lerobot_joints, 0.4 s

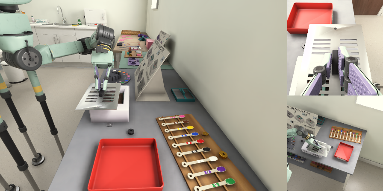R joints -71 88 70 126 61 66 26, 625 -105 153, 12 -70 -71, -99 -17 0, 11. Torso joints 594. Base. Camera 830 -599 415, -6 86 -50, 99 10 5
{"j1.pos": -70.9, "j2.pos": 88.4, "j3.pos": 70.0, "j4.pos": 125.5, "j5.pos": 60.8, "j6.pos": 65.9, "j7.pos": 25.7, "grip.pos": 10, "t1.pos": 594.3, "forward.pos": 0.0, "left.pos": 0.0, "turn_left.pos": 0.0}

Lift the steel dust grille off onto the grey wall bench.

{"j1.pos": -61.5, "j2.pos": 93.5, "j3.pos": 72.4, "j4.pos": 129.3, "j5.pos": 66.7, "j6.pos": 57.2, "j7.pos": 13.0, "grip.pos": 0, "t1.pos": 594.4, "forward.pos": 0.0, "left.pos": 0.0, "turn_left.pos": 0.0}
